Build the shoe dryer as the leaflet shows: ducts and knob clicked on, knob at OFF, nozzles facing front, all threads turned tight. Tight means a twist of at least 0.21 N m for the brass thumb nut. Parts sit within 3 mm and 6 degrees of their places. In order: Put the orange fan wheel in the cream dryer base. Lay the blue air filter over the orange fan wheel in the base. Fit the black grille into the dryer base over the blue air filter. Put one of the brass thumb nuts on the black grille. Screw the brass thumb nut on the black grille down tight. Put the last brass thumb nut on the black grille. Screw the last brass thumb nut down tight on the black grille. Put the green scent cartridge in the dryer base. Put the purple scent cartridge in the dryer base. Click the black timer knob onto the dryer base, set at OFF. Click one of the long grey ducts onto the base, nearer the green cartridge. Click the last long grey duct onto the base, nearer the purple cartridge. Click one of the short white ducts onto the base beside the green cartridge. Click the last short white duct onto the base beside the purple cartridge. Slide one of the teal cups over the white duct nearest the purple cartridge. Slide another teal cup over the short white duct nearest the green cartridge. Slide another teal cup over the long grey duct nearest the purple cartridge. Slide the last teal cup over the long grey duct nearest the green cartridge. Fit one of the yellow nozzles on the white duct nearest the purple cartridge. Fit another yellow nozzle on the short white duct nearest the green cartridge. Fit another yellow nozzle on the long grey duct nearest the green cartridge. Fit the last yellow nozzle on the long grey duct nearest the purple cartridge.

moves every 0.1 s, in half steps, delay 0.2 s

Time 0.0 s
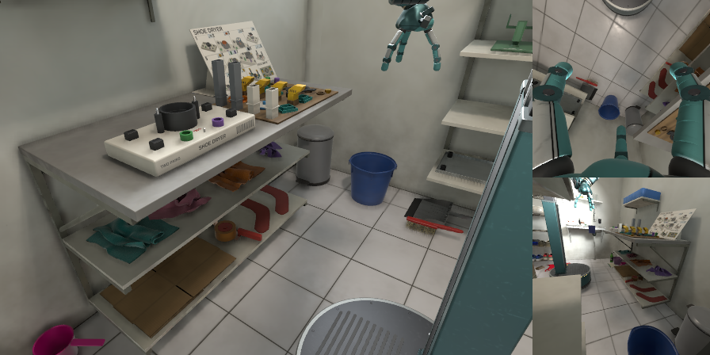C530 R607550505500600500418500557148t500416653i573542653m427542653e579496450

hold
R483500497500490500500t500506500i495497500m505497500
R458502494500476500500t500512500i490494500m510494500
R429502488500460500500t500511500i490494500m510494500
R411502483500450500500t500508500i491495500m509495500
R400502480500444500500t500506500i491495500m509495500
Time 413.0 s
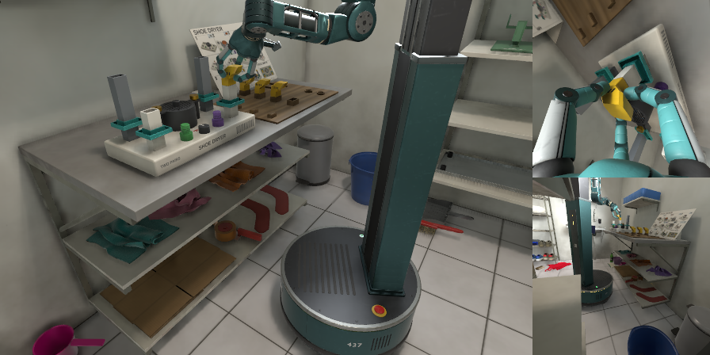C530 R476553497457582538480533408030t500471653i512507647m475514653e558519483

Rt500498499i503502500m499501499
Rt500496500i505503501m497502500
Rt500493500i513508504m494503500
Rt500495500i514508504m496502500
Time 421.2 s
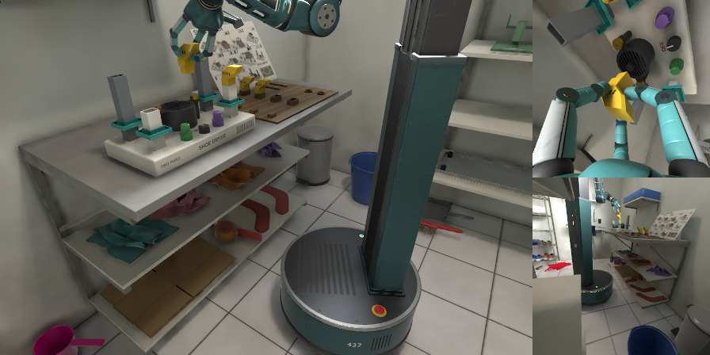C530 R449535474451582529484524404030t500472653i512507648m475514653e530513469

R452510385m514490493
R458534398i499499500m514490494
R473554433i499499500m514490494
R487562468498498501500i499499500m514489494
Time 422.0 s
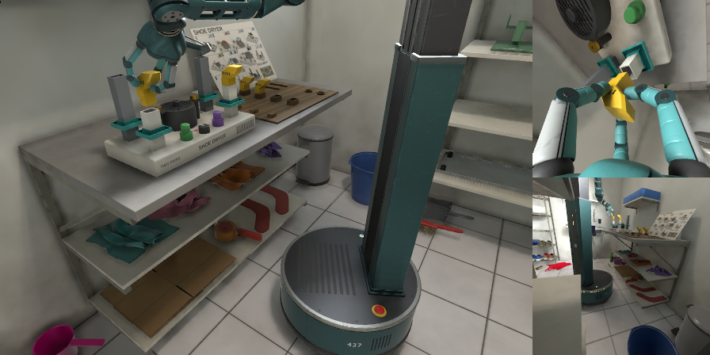C530 R434545438451583527485523404030t500472653i512507648m475514653e512496446

R500502500i499498499m514489494
R496512501504502501500m514489494
R493520504507504502500i499498500m514489494
R495520504i499498500m514489494
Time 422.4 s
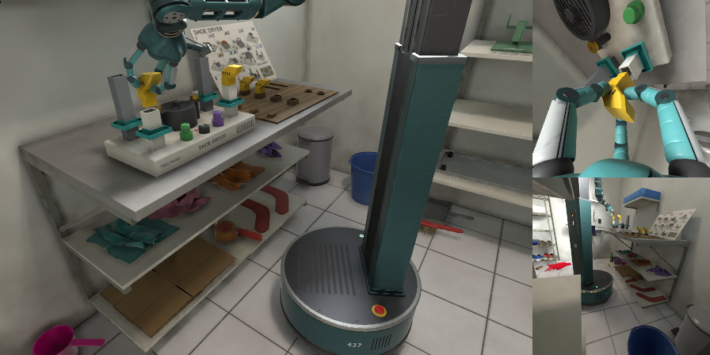C530 R434545438451583527486523404030t500472653i512507647m475514653e512496447

R499518502i499498499m514489493
Ri499498499m514489494
R502504499i499498499m514489494
Ri499498499m514489494
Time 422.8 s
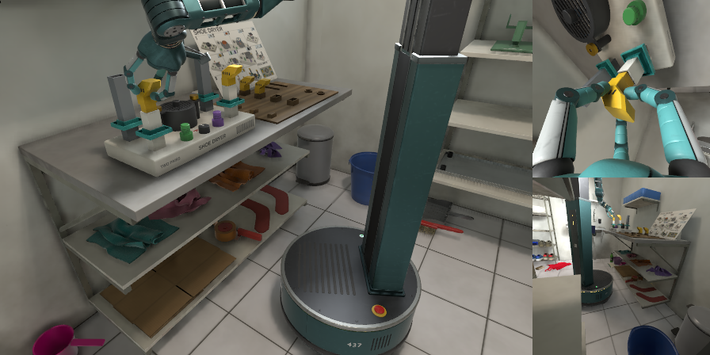C530 R433550439450581530484525405030t500472653i512507648m475514653e510493445

R500500500i499498499m514489494
R500500500i499498499m514489494
R500508500i499498499m514488494
R500516500i500498499m514488494
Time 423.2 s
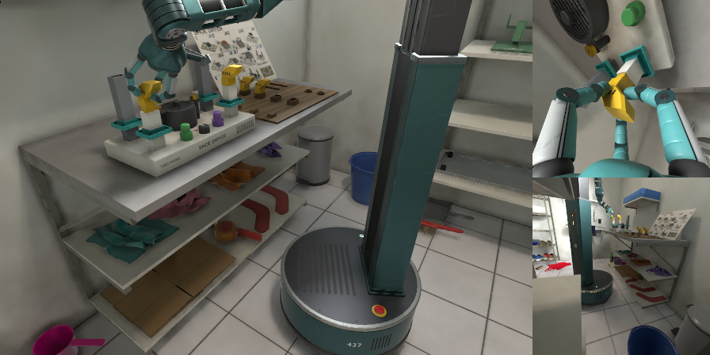C530 R433550439450581530484525405030t500472653i511507648m475514653e510493445

R500518500i499498499m514488494
R500514500i499498499m513488493
Ri499498499m513488493
R500502500i499498499m513488493
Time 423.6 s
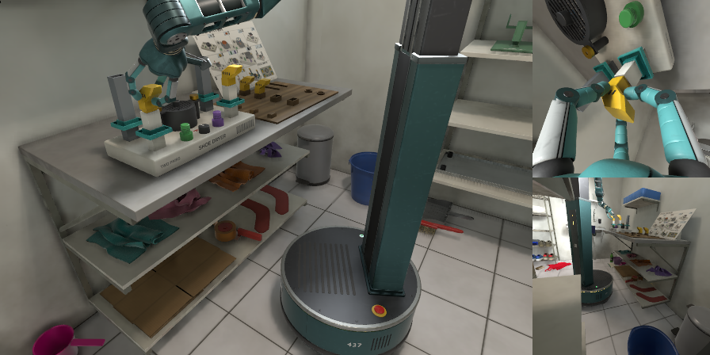C530 R433553439450581530484525405030t500472653i512507647m475514653e509492444

Ri499498499m513488494
Ri499498499m513488494
Ri499498499m513488494
Ri500498499m513488494
Ri500498499m513488494
R501502502i500498499m513488494
Ri499498499m513488494
Ri499498499m513488494
Ri500498500m513488494
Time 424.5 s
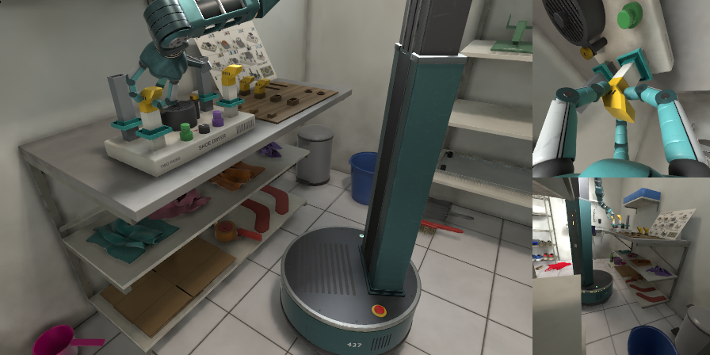C530 R433554439450581530484525405030t500472653i512507647m475514652e509492444

Ri500498500m513488494
Rt500506498i500499500m507494498
Rt500500501m501500500
Rt500499500i501500500m499500500
Rt500499500i502501500m499501500
Rt500498499i503502500m499501499
Rt500497499i503502500m498501499
Rt500493500i512507503m494504500
Rt500495500i514508504
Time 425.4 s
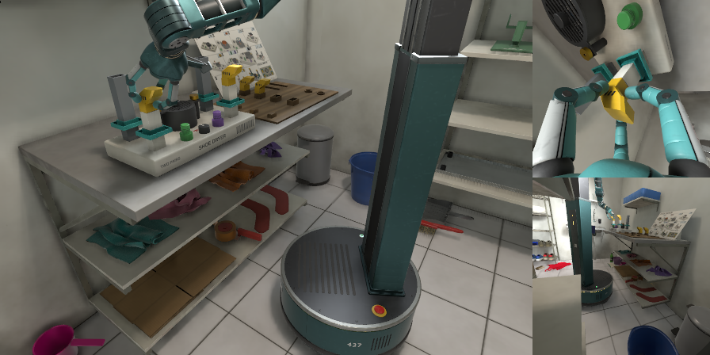C530 R434554439450581530484525405036t500469653i514508647m473516653e509492444

Ri512507504m497502500
Ri508504502m501500500
hold
hold
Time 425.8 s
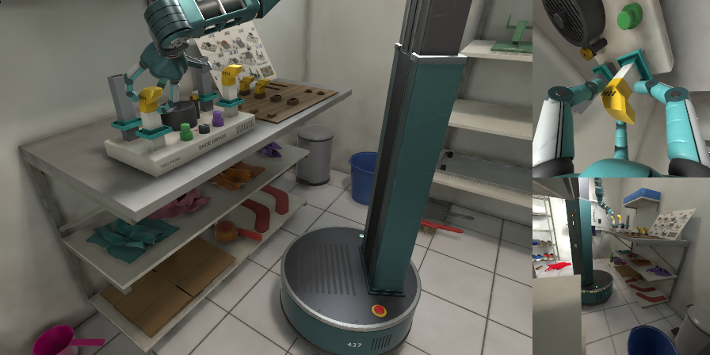C530 R434554439450581530484525405054t500464653i527516652m467519653e509492444

R507478494i502501501
R514456490
R525440491
R532434504
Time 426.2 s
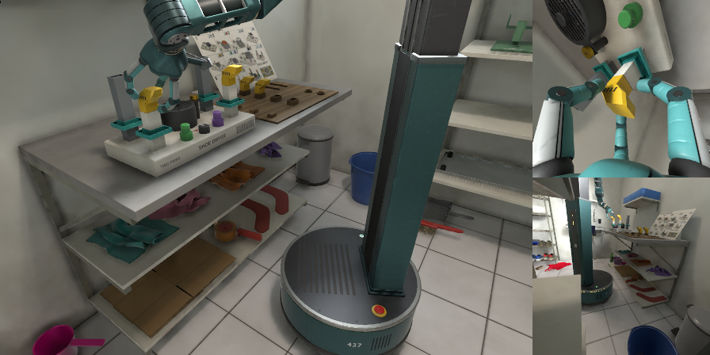C530 R434551438450581530484525405055t500464653i531518652m469518653e510493444

R534450549
R534474596
R536490625
R538494631
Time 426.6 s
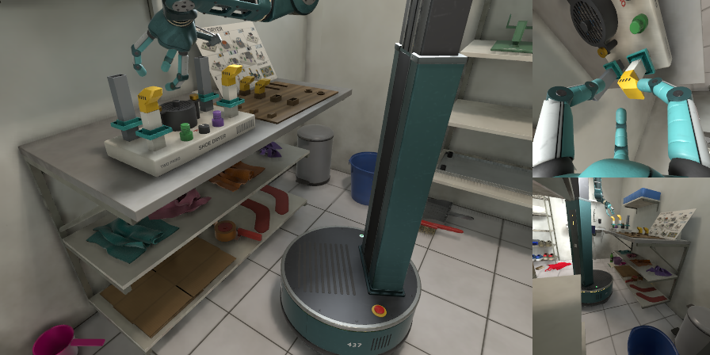C530 R441539444450582530484525404055t500464653i531518653m469518653e517500449

R538496631
R539496628
R540496626500502500500
R544494623
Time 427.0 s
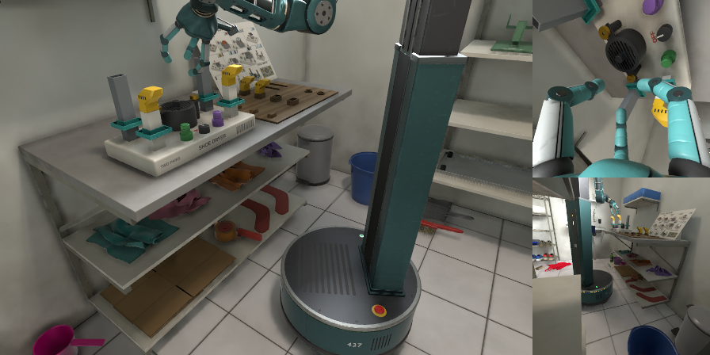C530 R449538471450582529484525404055t500464653i531518653m469518653e529512466

R546494624
R548496624
R551496621
R555496620
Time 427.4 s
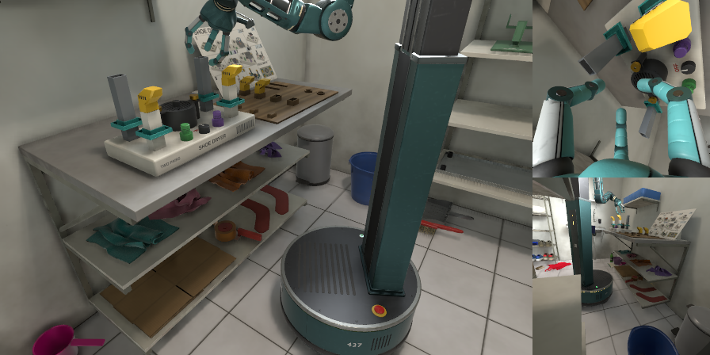C530 R458537498451582529484524404055t500464653i531518653m469518653e542517478

R557494617500500500500
R559494617
R561496616
R562496616
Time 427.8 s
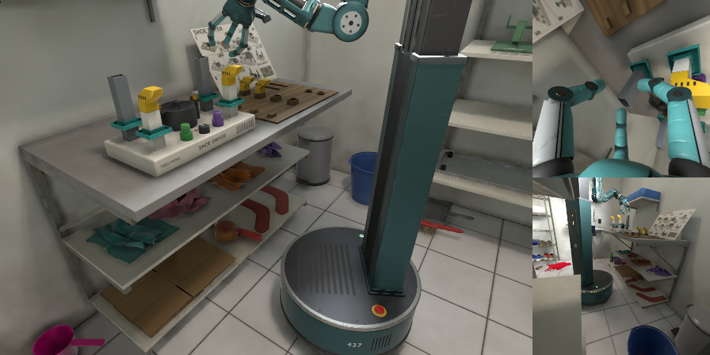C530 R469536521451582528485523404055t500464653i531518653m469518653e555519483

R566496615
R568496612
R570496612500502500500
R570502612
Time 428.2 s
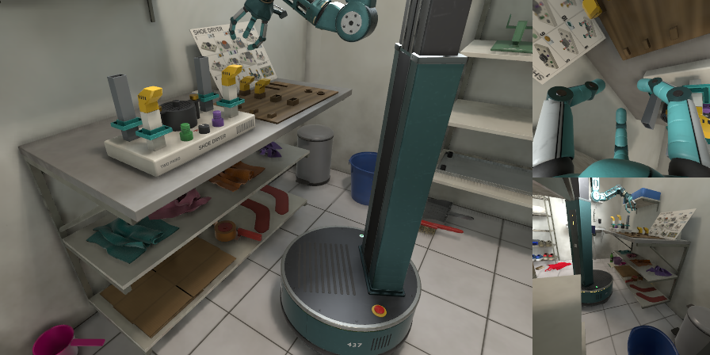C530 R482535545451582528485523404055t500464653i531518653m469518653e560519482

R566524606
R559550594
R541586566
R522614535
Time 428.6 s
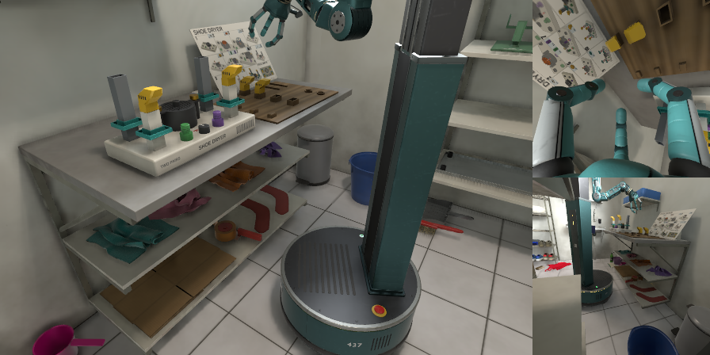C530 R499538571451582527484523404055t500464653i531518653m469518653e556519485

R507626511
R502620499
R499600498
R498574499
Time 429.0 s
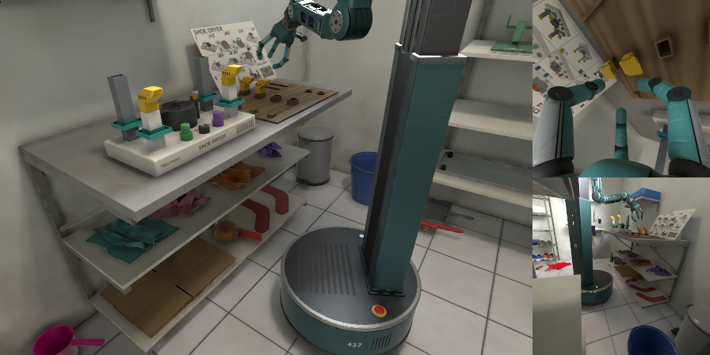C530 R503561578451583528484523404055t500464653i531518653m469518653e556519485

R498540499
hold
hold
hold
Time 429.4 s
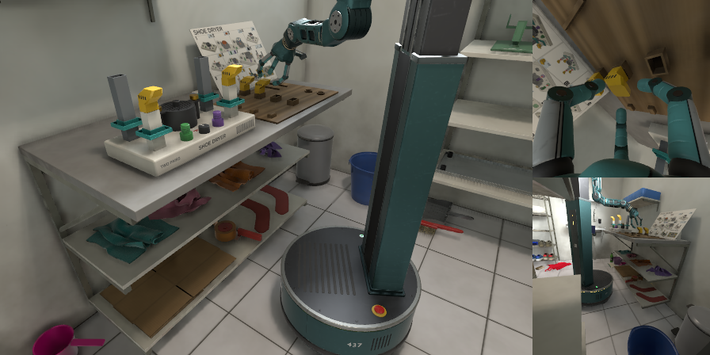C530 R503573578451582528484523404055t500464653i531518653m469518653e556519486

R500500500
R499502502
R488510509500502500500
R479520514
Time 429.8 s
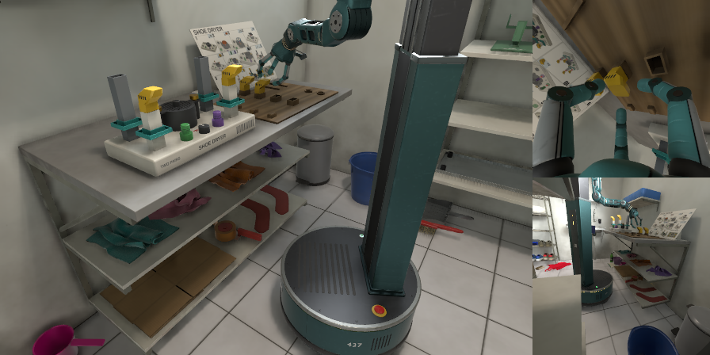C530 R503573578451582528484523404055t500464653i531518653m469518653e556519486

R478532516499502498500
R481540513
R486538510
R489528507
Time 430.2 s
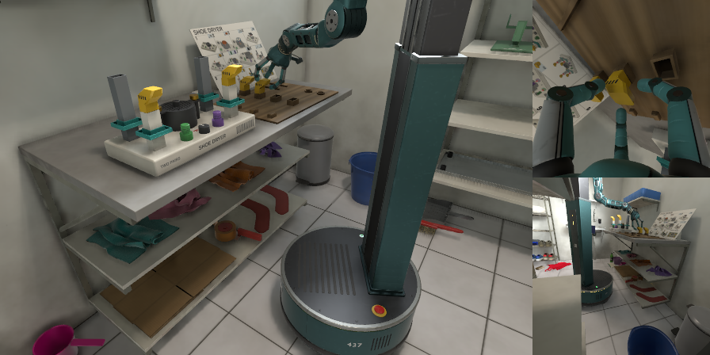C530 R499579581452583528483523404055t500464653i531518653m469518653e554518490

R495514504
hold
hold
hold
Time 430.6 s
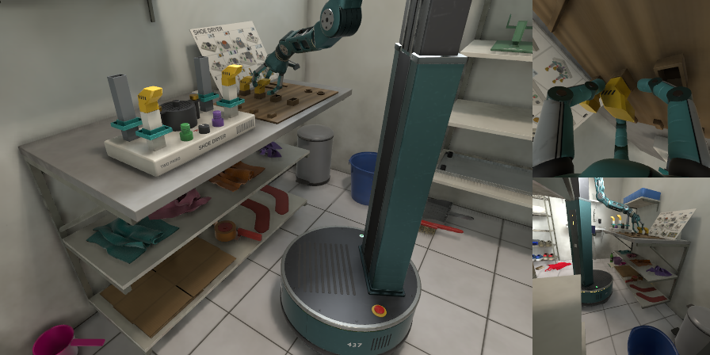C530 R498584582452583528483523404055t500464653i531518653m469518653e552518494

hold
Rt500506500i494497500m505497500
Rt500511500i490494500m510494500
Rt500512500i489493500m511494500
Rt500509500i488493500
Rt500503499i497499499m505497498
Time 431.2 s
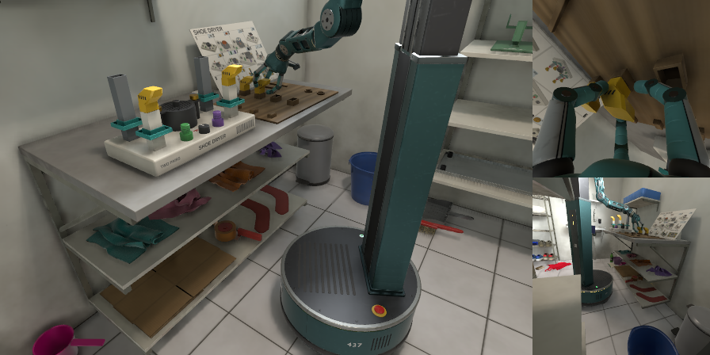C530 R498584582452583529483523404042t500471653i525514653m474515653e552518494

Rt500507496i495497496m511494495
Rt500511495i492496494m516491492
Rt500513495i492495495m516491493
hold
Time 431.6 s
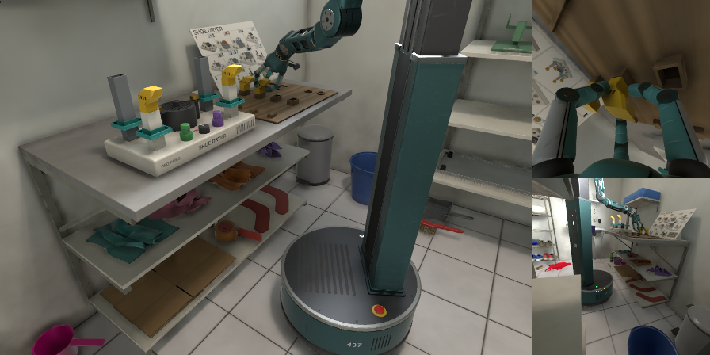C530 R498584582452583529483523404034t500472653i516509651m475514653e552518494

Rt500512495i498499499
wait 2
R500476500
R500450500
R500426500
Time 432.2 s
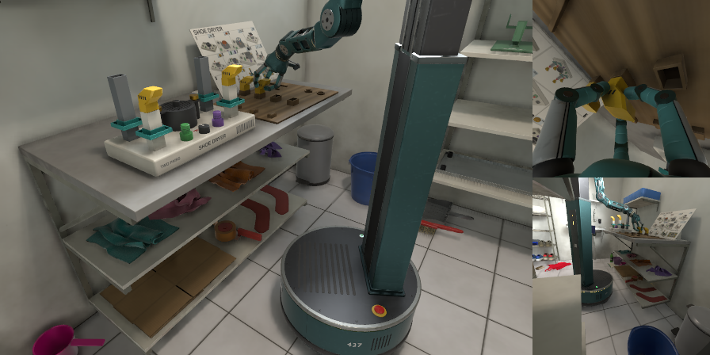C530 R498584582452583528483523404030t500472652i512507648m475514653e552518494

R499410498
R495388497
R489378489
R471384469
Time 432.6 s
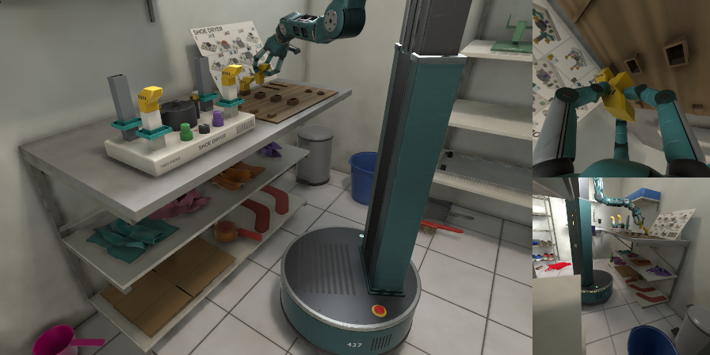C530 R498566582452583529483523404030t500472652i512507648m475514653e553518491

R447400444
R427428422
R415454409
R409470402501498502500
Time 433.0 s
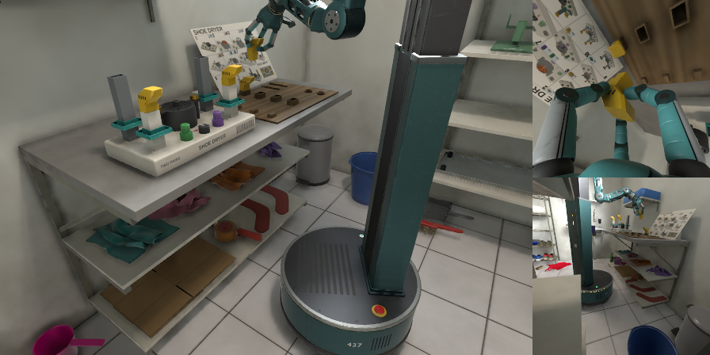C530 R490543573452583529483523404030t500472652i512507648m475514653e553518489

R407474401
R408476399498498501500
R412476397
R414476397
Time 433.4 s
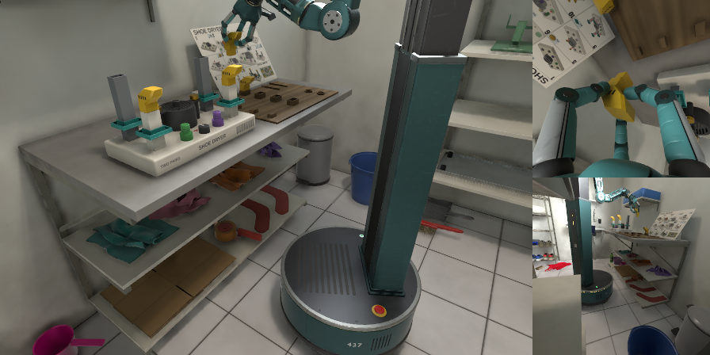C530 R471536552452583529483524404030t500472652i512507648m475514653e550518488

R415474394
R419474392498498501500
R423474390
R426474389t500512496m514490494
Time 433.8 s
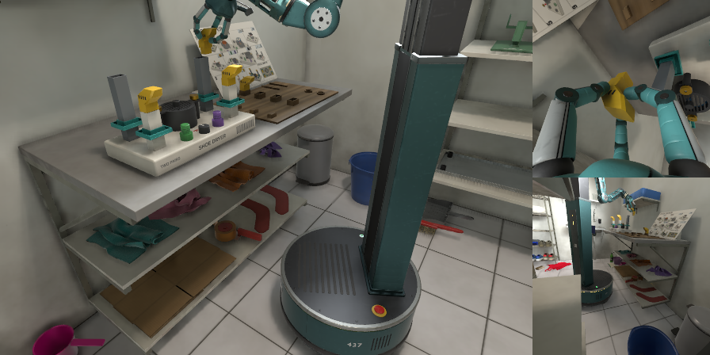C530 R453531530452583529483523404030t500472652i512507648m475514653e538516487

R428474387500498500500m514490494
R429474385i499499499m514490493
R433474383498498501500m514490493
R438472384m514490494
